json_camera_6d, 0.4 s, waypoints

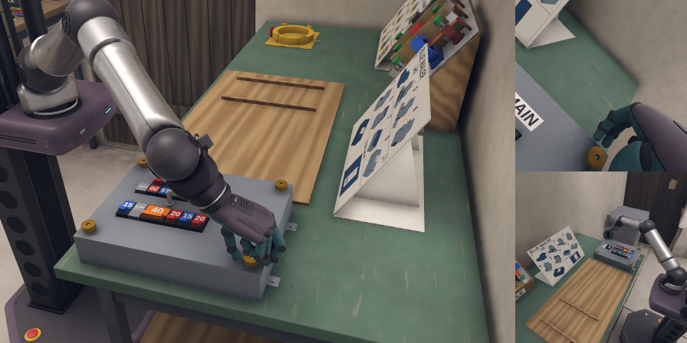R -10 142 821, -1 83 56, 100 4 -5, 36, tips 15 22 124, 24 73 125, 6 73 126, -10 40 66, -21 39 60. Base. Camera 672, 1 -83 -56
{"arm": {"position": [-0.010, 0.142, 0.821], "rotation": [0.064, -0.560, 0.826, 0.998, 0.041, -0.050], "gripper": 0.036, "thumb": [0.015, 0.022, 0.124], "index": [0.024, 0.073, 0.125], "middle": [0.006, 0.073, 0.126], "ring": [-0.010, 0.040, 0.066], "little": [-0.021, 0.039, 0.060]}, "base": [0.000, 0.000, 0.000]}

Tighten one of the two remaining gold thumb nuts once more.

{"arm": {"position": [-0.011, 0.146, 0.822], "rotation": [0.064, -0.561, 0.825, 0.998, 0.042, -0.049], "gripper": 0.031, "thumb": [0.015, 0.026, 0.124], "index": [0.024, 0.069, 0.125], "middle": [0.006, 0.067, 0.125], "ring": [-0.010, 0.040, 0.066], "little": [-0.021, 0.039, 0.059]}, "base": [0.000, 0.000, 0.000]}
